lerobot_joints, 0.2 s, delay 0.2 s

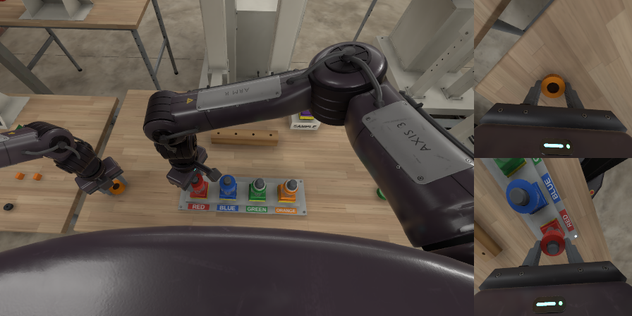R joints 86 -13 -106 82 -74 -2 120, 350 139 113, 0 0 -100, -91 42 0, 46. L joints 82 78 -121 100 -51 -8 -25, 355 424 16, 0 0 -100, 70 -71 0, 45. Torso joints 931. Base. Head 2 62. Camera 120 6 693, 47 2 -88, 4 -100 0
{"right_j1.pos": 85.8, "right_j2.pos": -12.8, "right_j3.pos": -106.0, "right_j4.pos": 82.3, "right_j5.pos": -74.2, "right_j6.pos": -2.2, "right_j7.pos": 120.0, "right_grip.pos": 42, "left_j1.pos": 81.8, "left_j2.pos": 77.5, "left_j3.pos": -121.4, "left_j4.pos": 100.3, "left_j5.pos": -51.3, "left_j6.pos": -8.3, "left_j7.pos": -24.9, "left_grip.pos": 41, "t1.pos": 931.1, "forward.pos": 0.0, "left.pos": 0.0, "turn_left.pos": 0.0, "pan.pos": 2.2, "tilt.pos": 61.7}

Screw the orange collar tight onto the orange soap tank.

{"right_j1.pos": 81.8, "right_j2.pos": -11.7, "right_j3.pos": -102.4, "right_j4.pos": 80.9, "right_j5.pos": -77.9, "right_j6.pos": -6.0, "right_j7.pos": 154.6, "right_grip.pos": 29, "left_j1.pos": 81.8, "left_j2.pos": 77.5, "left_j3.pos": -121.4, "left_j4.pos": 100.2, "left_j5.pos": -51.2, "left_j6.pos": -8.3, "left_j7.pos": -24.9, "left_grip.pos": 29, "t1.pos": 931.7, "forward.pos": -0.1, "left.pos": 0.0, "turn_left.pos": 0.0, "pan.pos": 2.3, "tilt.pos": 61.7}
